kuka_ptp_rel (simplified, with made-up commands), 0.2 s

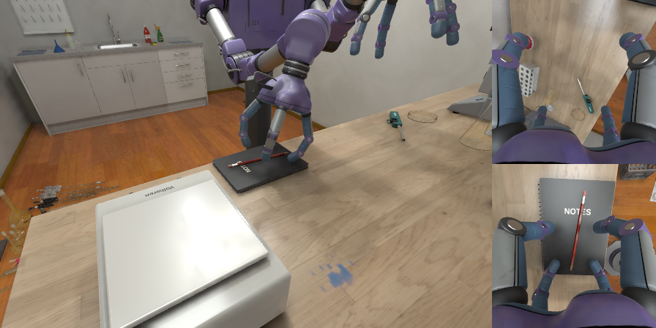R joints 45 -10 69 26 -141 -97, 716 -247 47, 7 -33 -94, -84 49 -24, 104, tips 0 -60 179, 60 0 179, 0 63 180, -61 2 180. L joints 60 -20 75 58 -162 150, 739 74 276, 32 -3 -95, -32 -94 -8, 195, tips 0 110 179, 110 0 179, 0 -110 179, -110 0 179. Camera 1210 -471 345, -80 26 -54, 32 95 -2

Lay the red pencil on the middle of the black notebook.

R: PTP_REL {A1 1.31, A2 -0.02, A3 0.78, A4 3.23, A5 -4.29, A6 2.44}
R: GRIP(99.6)
R: SET_middle({middle_x -1.2, middle_y -2.1, middle_z -0.4})
R: SET_ring({ring_x 1.2, ring_y -0.2, ring_z -0.4})
L: PTP_REL {A1 -0.11, A2 -0.01, A3 0.33, A4 0.50, A5 -0.60, A6 0.47}
